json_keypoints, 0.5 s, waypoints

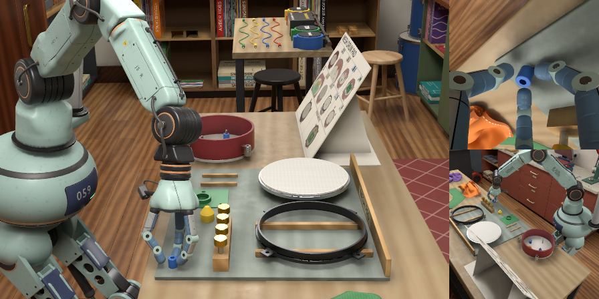R 492 -355 881, 6 -33 -94, 77 62 -17, 27, tips 0 -21 146, 19 11 147, -18 11 147. Base. Camera 995 -1306 1538, -35 86 -38, 93 37 -3
{"arm": {"points": [484.0, -315.3, 994.2, 473.6, -369.9, 885.2, 509.7, -340.8, 877.4], "thumb": [0.0, -21.5, 146.5], "index": [18.8, 10.8, 146.7], "middle": [-18.4, 10.8, 146.6]}, "base": [0.0, 0.0, 0.000]}

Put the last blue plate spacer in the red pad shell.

{"arm": {"points": [483.9, -315.3, 994.4, 483.6, -361.8, 883.2, 499.5, -348.9, 879.7], "thumb": [0.0, -12.5, 146.5], "index": [10.3, 5.8, 146.8], "middle": [-10.6, 6.3, 146.7]}}
